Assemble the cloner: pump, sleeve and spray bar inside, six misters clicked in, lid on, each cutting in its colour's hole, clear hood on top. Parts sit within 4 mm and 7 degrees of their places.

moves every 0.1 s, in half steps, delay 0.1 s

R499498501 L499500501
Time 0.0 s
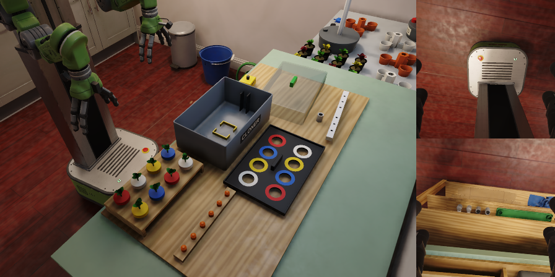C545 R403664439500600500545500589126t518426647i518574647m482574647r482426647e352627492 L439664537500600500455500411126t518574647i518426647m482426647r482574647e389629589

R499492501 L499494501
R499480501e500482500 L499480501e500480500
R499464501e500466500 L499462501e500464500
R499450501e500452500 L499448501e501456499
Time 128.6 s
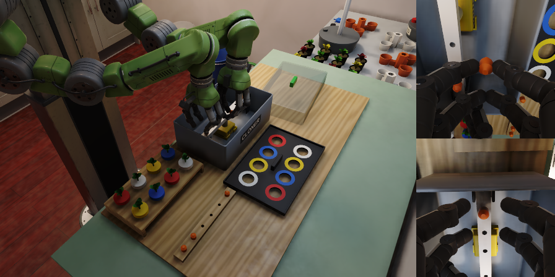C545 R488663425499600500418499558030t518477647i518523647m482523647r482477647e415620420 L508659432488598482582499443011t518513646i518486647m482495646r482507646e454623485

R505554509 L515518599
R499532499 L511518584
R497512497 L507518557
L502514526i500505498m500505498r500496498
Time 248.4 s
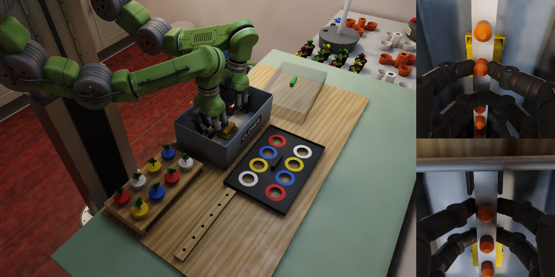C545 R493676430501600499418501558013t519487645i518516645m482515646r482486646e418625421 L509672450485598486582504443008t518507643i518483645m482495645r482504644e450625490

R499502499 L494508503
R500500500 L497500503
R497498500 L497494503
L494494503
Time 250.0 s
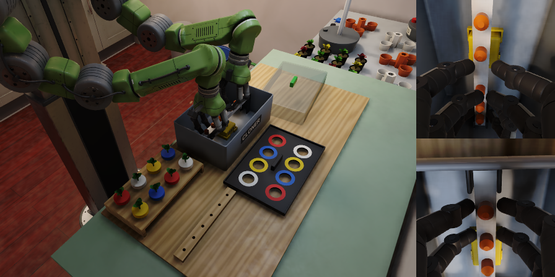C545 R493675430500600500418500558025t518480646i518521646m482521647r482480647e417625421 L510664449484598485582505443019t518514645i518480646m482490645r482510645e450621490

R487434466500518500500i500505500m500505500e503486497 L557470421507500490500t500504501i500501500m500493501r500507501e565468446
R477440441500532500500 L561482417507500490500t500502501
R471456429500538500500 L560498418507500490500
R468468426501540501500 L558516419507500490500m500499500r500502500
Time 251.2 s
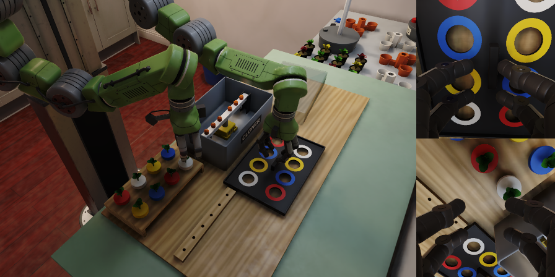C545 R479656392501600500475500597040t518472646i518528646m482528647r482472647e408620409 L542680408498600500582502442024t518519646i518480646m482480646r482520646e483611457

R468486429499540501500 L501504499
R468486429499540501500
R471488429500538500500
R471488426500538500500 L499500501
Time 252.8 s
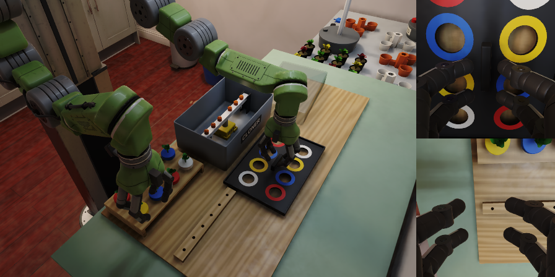C545 R460648345499600500558500581040t518472646i518528646m482528647r482472647e405613392 L543682406500600500582500442024t518519646i518480646m482480646r482520646e484610455

Re493460504
hold
hold
R501498504 L498498504
hold
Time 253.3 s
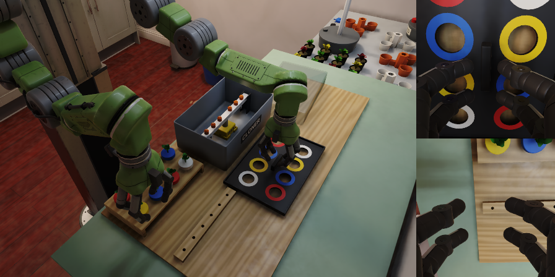C545 R460648345500600500558500581040t518472646i518528646m482528647r482472647e405614393 L543682406500600500582500442024t518519646i518480646m482480646r482520646e484610455

L498498504
hold
R497500503
hold
L500506503
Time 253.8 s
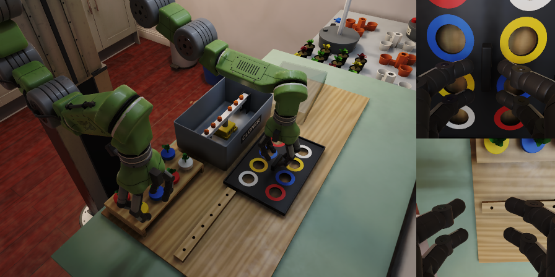C545 R461648346500600500558500581040t518472646i518528646m482528647r482472647e405614393 L543682406500600500582500442024t518519646i518480646m482480646r482520646e484610456

L503520509
L504530510
L501530507
L500520503
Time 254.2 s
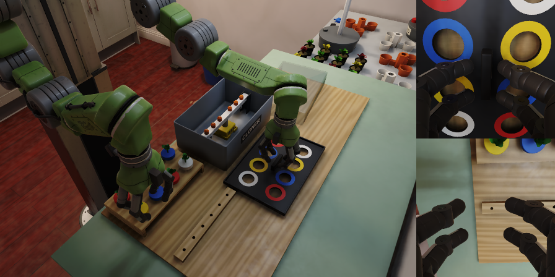C545 R460649346500600500558500581040t518472646i518528646m482528647r482472647e405614393 L544686407499600500582501442024t518519646i518480646m482480646r482520646e485611456

L497510503
hold
hold
hold
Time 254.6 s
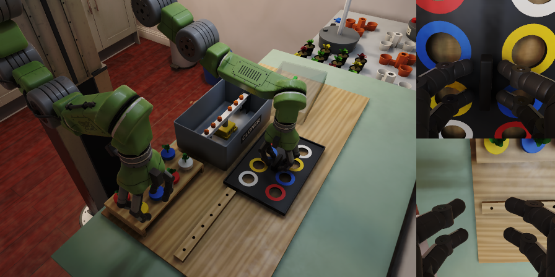C545 R460649346500600500558500581040t518472646i518528646m482528647r482472647e405614393 L544689407500600500582500442024t518519646i518480646m482480646r482520646e485611455

Lt500496500i500504500m500505500r500496500
L497502500
Lt500496500i500504500m500505500r500496500
Lt500496500i500504500m500505500r500496500
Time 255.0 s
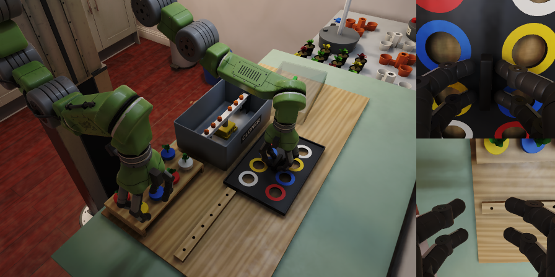C545 R460649346500600500558500581040t518472646i518528646m482528647r482472647e405614393 L544689407500600500582500442017t518516646i518483646m482484646r482517646e485611455

Lt500496500i500504500m500505500r500496500
Lt500496500i500504500m500505500r500496500
Lt500501500i500504500m500501500r500496500
L497494503i500504500m500499500r500501500
L497476503t500494498i500506498m500508497r500493498
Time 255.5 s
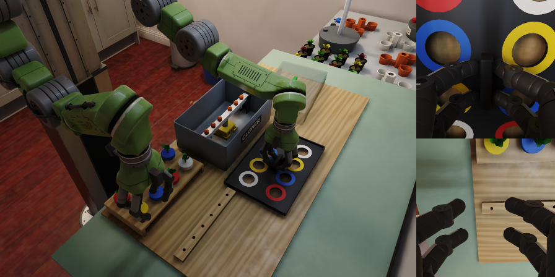C545 R460649346500600500558500581040t518472646i518528646m482528647r482472647e405614393 L544689407500600500582500442010t518513647i518487647m482488647r482513647e485611455

L500452503t500483492i500521489m500524488r500478489
L500428503t500474486i500533479m500535478r500465479
L497410503t500473485i500536476m500537475r500463476
L497402503r500464477
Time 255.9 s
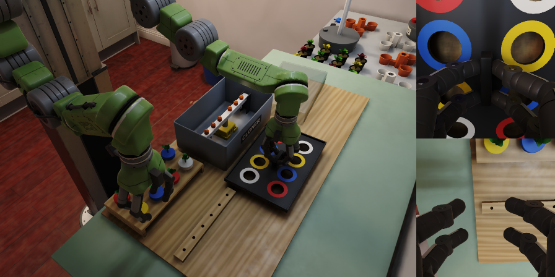C545 R461649346500600500558500581040t518472646i518528646m482528647r482472647e405614393 L544681407500600500582500442006t519511646i518489646m482490646r482512646e484610456

L499402501t500475486
L499412501
L499430501
L499456501
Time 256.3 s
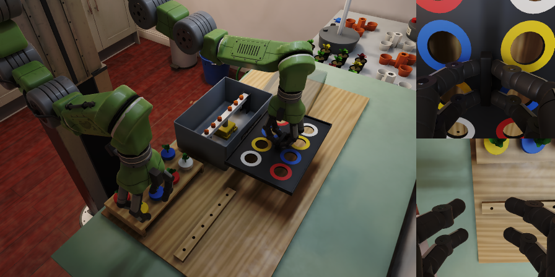C545 R460649346500600500558500581040t518472646i518528646m482528647r482472647e405614393 L544662407500600499582500442006t519510646i518489646m482490646r482511646e484605456

L499476501
L497490503
hold
hold
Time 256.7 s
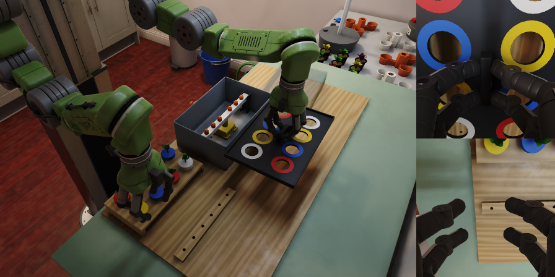C545 R461649346500600500558500581040t518472646i518528646m482528647r482472647e405614393 L544656407500600500582500442006t519511646i518489646m482490646r482511646e484602456

B500501500
B497507500
B492519500
B486533500
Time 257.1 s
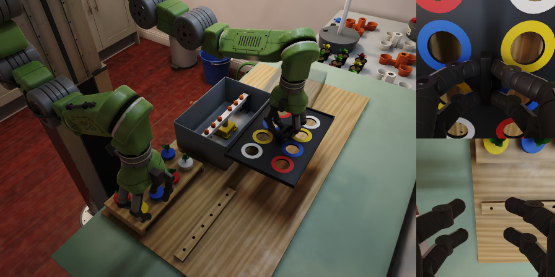C545 R461649346500600500558500581040t518472646i518528646m482528647r482472647e406614394 L544656408500600500582500442006t519511646i518489646m482490646r482511646e485602457

R501492516 B481545500
B477553500
B475557500
B475556500
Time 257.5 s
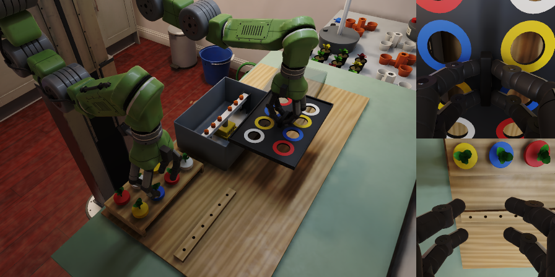C545 R465649364500600500558500581040t518472646i518528646m482528647r482472647e409614412 L548656426500600500582500442006t519511646i518489646m482490646r482511646e489602476

B478552500
B481544499
B486532499
B492519500
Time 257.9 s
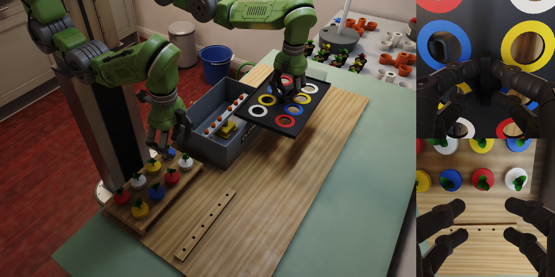C545 R470648390500600499558501581040t518472646i518528646m482528647r482472647e414614435 L553656451500600499582500442006t519511646i518489646m482490646r482511646e494602498

hold
hold
hold
hold
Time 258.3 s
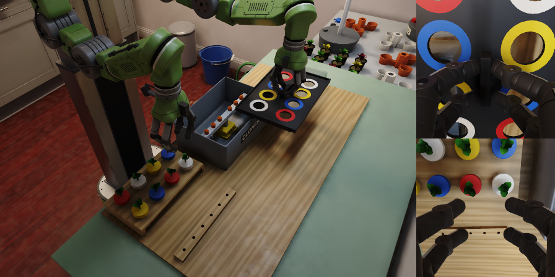C545 R471648394500600499558501581040t518472646i518528646m482528647r482472647e416614440 L555656455499600500582500442006t519511646i518489646m482490646r482511646e495602503

hold
hold
hold
hold
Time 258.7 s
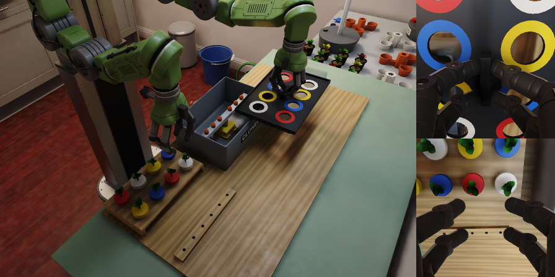C545 R470649393500600500558500581040t518472646i518528646m482528647r482472647e415614440 L554656454500600500582500442006t519511646i518489646m482490646r482511646e495602503

hold
hold
L469496496
L438494496
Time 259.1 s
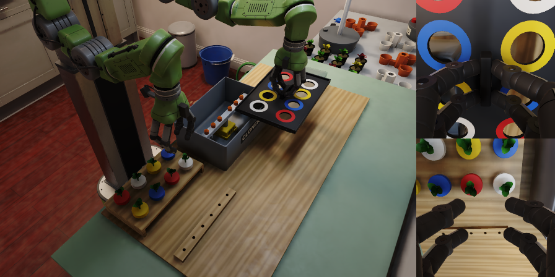C545 R471649393500600500558500581040t518472646i518528646m482528647r482472647e415614440 L554656455500600500582500442006t519511646i518489646m482490646r482511646e495602504

L410494492
L396492489
L387494486
L387496486
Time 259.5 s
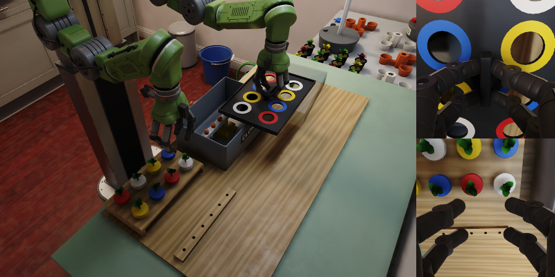C545 R471648393500600500558500581040t518472646i518528646m482528647r482472647e415614440 L538655453500600500582500442006t519510646i518489646m482490646r482511646e484608506

L389496485
L391496485
L403498488
L420500491
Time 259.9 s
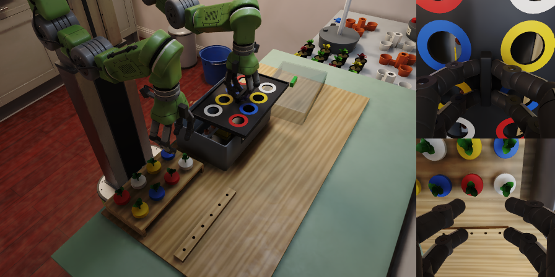C545 R470649393500600500558500581040t518472646i518528646m482528647r482472647e416614440 L516655449500600500582499442006t519511646i518489646m482490646r482511646e471613509

L452502496
L483506500
hold
hold
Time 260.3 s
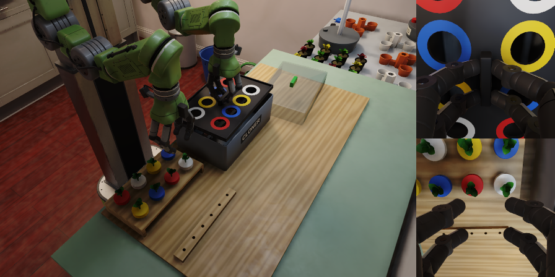C545 R470648393500600500558500581040t518472646i518528646m482528647r482472647e416614440 L505656448500600500582500442006t519510646i518489646m482490646r482511646e465615511

hold
L497496503
hold
hold
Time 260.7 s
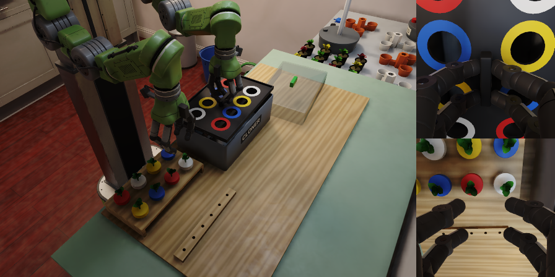C545 R471649393500600500558500581040t518472646i518528646m482528647r482472647e416614440 L505656448500600500582500442006t519511646i518489646m482490646r482511646e465615511

R500494506499490499500 L509494519
R501490510496480496500e493496507 L523490539500502500500e504500507
R501486513496470493500e496498507 L540490562e506498533
R501484516496464490500e497504503 L548496576497502500500e506496538
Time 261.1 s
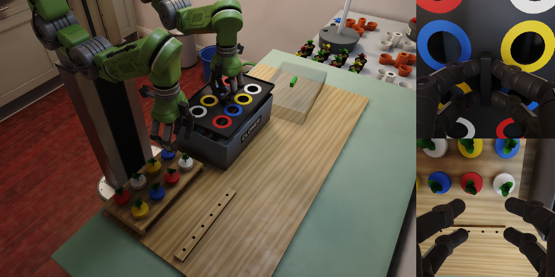C545 R471648394501600499553500585040t518472646i518528646m482528647r482472647e415614441 L507656451500600500581500442006t519511646i518489646m482490646r482511646e466615513

R501484516496462490500 L545498573499502501500
R501486516496462490500 L537500559500502500500
R503484511496462490500 L522500534
R501486510499462490500 L508502514
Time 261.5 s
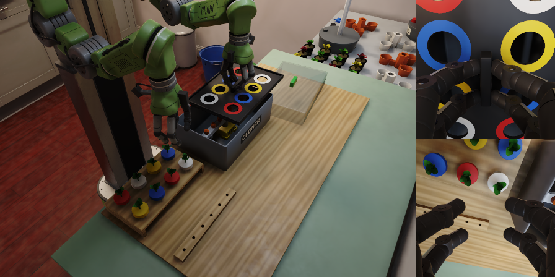C545 R472645397509600497528500596040t518472646i518528646m482528647r482472647e412615443 L516655465499600499581500441006t519511646i518489646m482490646r482511646e467614520

R501484510500464489500
R503486511500464489500
R501484513500462489500 L499498501
R501484513500462489500
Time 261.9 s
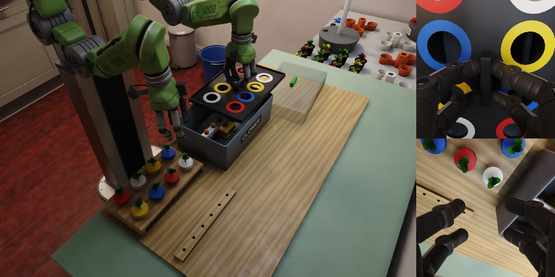C545 R473642398517599500501500600040t518472646i518528646m482528647r482472647e410615444 L518656467499600499580500441006t519510646i518489646m482490646r482511646e467615521

R501482513502462490500
R504484513502464490500
R503486511502464490500
R503486511504462490500
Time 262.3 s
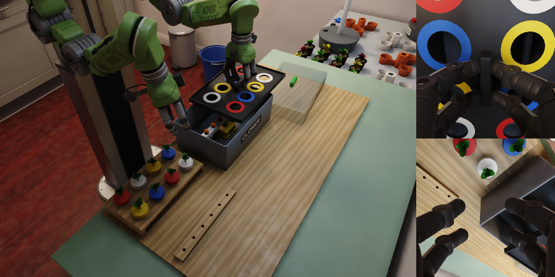C545 R474638401524597506474500596040t518472646i518528646m482528647r482472647e409613444 L518656467499600499580500441006t519510646i518489646m482490646r482511646e467615521

R503484511504462490500
R503484511504462490500
R501484513506462492500
R501484513506462492500
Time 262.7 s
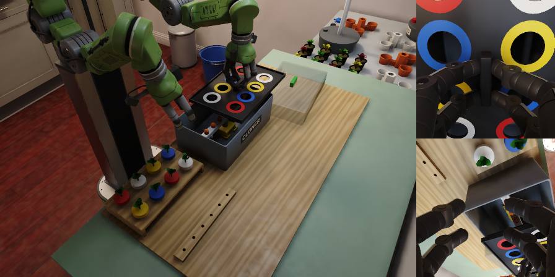C545 R475636403527595516448500586040t518472646i518528646m482528647r482472647e409610443 L518656467499600499580500441006t519510646i518489646m482490646r482511646e467615521

R503484511506462492500
R504484510507464493500
R504484510507468493500
R501488510506474494500
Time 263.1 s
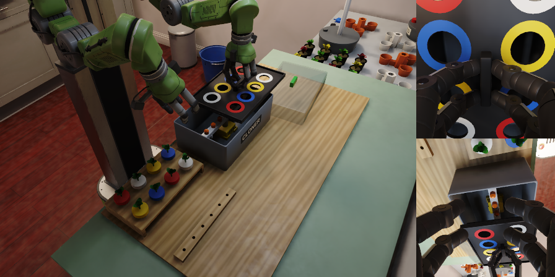C545 R476633406526592528427500568040t518472646i518528646m482528647r482472647e410603440 L518656467499600499580500441006t519510646i518489646m482490646r482511646e467615521

R500492506504482496500
hold
R497496503500498500500
R497498503
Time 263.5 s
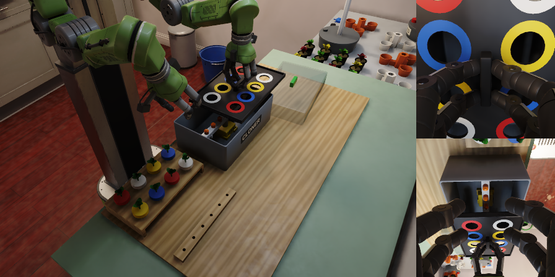C545 R476631407524591535418500558040t518472646i518528646m482528647r482472647e411599439 L518656467499600499580500441006t519510646i518489646m482490646r482511646e467615521

hold
hold
R497502500499510501500 L486492483
R496506498496522504500 L471488461
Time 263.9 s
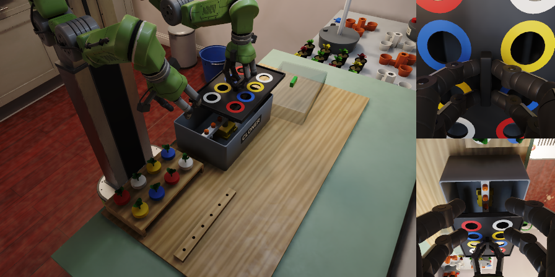C545 R476631407524591534418500558040t518472646i518528646m482528647r482472647e411598439 L518656467499600499580500441006t519511646i518489646m482490646r482511646e467615521

R493510496493530504500 L458486441
R493512493493534507500 L449488429
R492512491493538507500 L451492431
R493514493494538508500 L462496445
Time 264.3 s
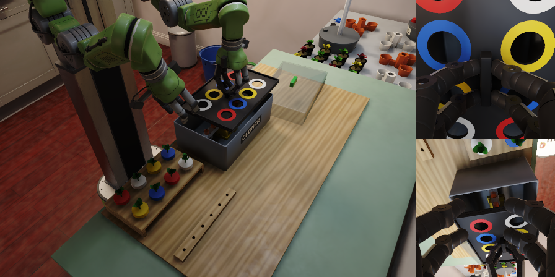C545 R475633405527593526431500572040t518472646i518528646m482528647r482472647e409605441 L510654455500600499580500441006t519511646i518489646m482490646r482511646e466614515

R493514493494538508500 L478502471
R494512494494538508500 L492504491
R494512494496538510500
R496512496496536510500
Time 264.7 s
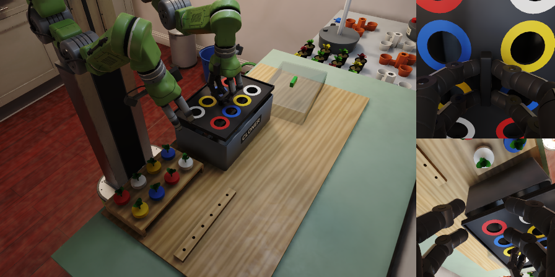C545 R474637402527595513457500590040t518472646i518528646m482528647r482472647e408611443 L505655447500600500580500441006t519510646i518489646m482490646r482511646e466614511

R494512494496536510500 L498498504
R493512493497538511500
R495514491497538511500
R496512493498538510500
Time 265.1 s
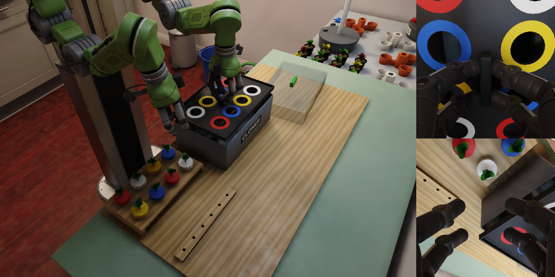C545 R473640400521598504483500599040t518472646i518528646m482528647r482472647e409614444 L505655448499600499580500441006t519510646i518489646m482490646r482511646e466614511

R495512491498538510500
R495512491500538511500
R495514491500536511500
R496512493501536510500
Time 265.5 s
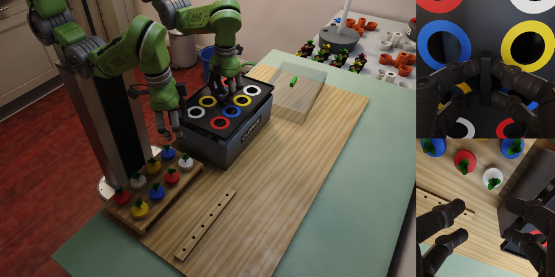C545 R472642398515599499507500600040t518472646i518528646m482528647r482472647e411615444 L505655448499600499580500441006t519510646i518489646m482490646r482511646e466614511

R495512491501538510500
R495512491503538509500
R495512491504538510500
R495512491504536510500
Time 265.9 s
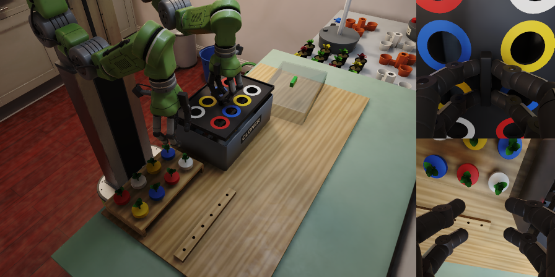C545 R471645396507600497534500594040t518472646i518528646m482528647r482472647e413615443 L505655448500600499580500441006t519510646i518489646m482490646r482511646e466614511

R495510491503532509500
R494510494503528506500
R496506498503518503500
R497500500501508501500
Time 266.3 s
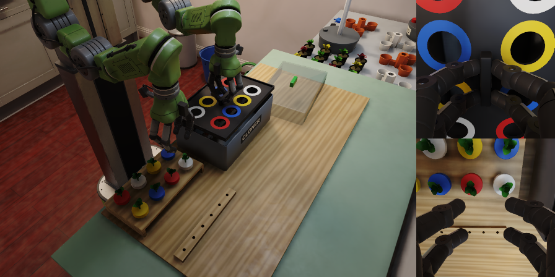C545 R470648394501600499556500583040t518472646i518528646m482528647r482472647e415614441 L505655448499600499580500441006t519510646i518489646m482490646r482511646e466614511

R499498501
hold
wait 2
L500500500496502498500
L500504500492502497500
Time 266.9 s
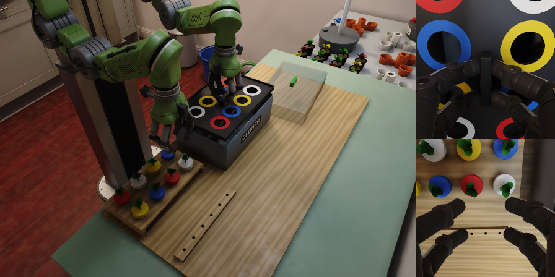C545 R470649393500600500558500581040t518472646i518528646m482528647r482472647e415614440 L505655448499600499580500441006t519510646i518489646m482490646r482511646e466614511

L499508501
L498510504
L498506507
L498504510
